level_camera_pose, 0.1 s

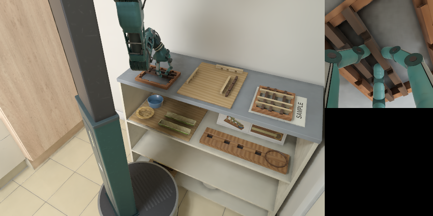R -20 728 1194, -2 100 -8, -100 -3 -1, 23, tips 0 -24 152, 11 7 154, -20 12 151. Base. Camera 756, -1 64 77, 100 2 0
R495682549498600492400497499023t500500500i500500500m500500500 B500500500

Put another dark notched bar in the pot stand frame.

R495682549498600493400497499021t500497500i499500498m499500499
